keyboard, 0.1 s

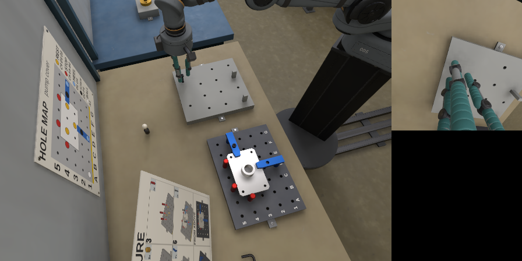R -81 675 608, 0 100 1, 26 -1 97, 32. Base. Camera 1606, -4 88 47, 100 4 0

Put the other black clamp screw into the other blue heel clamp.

-
